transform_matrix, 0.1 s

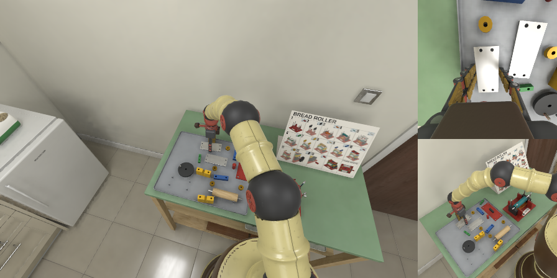R 745 130 25, 0 0 -100, -98 21 0, 57. Base. Camera 58 189 974, 61 -4 -79, -6 -100 0
matrix: -0.210 -0.978 -0.004 0.745 -0.978 0.210 -0.004 0.130 0.004 0.003 -1.000 0.025; gripper: 0.057
base: 0.000 0.000 0.000

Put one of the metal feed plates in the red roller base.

matrix: -0.210 -0.978 -0.003 0.744 -0.978 0.210 -0.001 0.128 0.002 0.003 -1.000 0.052; gripper: 0.048
